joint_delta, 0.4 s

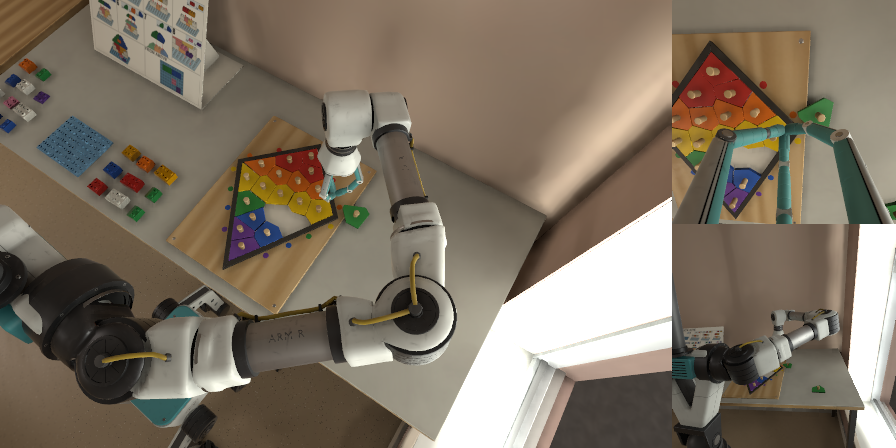R joints 113 51 -103 98 -79 83 -19, 562 -183 81, -2 8 -100, -43 -90 -6, 0, tips 0 -4 200, 5 4 200, -5 3 200. Torso joints 201. Base. Camera 208 -473 941, 31 25 -92, 60 -80 -1

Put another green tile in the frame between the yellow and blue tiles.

R495537506503500489466504t500492499i505503499m495503499 B500500500
